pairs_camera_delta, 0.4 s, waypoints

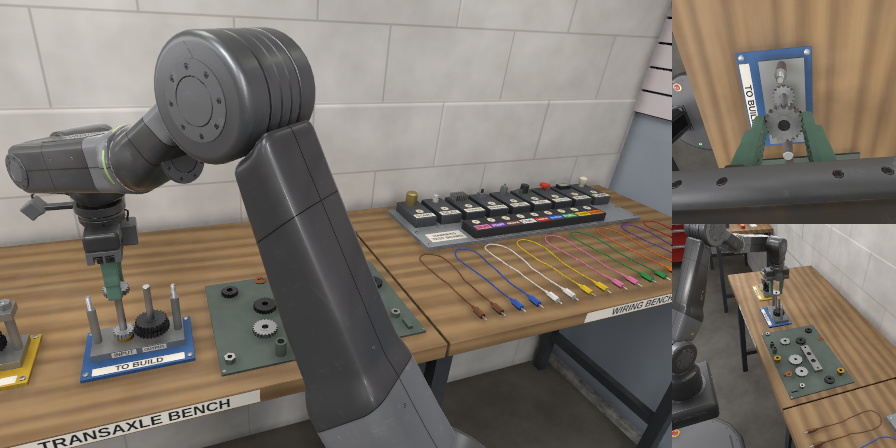R -361 99 731, -6 89 45, -35 -44 83, 36. Base. Camera 564, 6 -89 -45

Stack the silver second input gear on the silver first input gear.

position x=-3 y=+42 z=+21 rotation rx=-0.1 ry=+0.0 rz=+0.0 grip=-10 | base forward=+0 left=+0 turn_left=+0.0
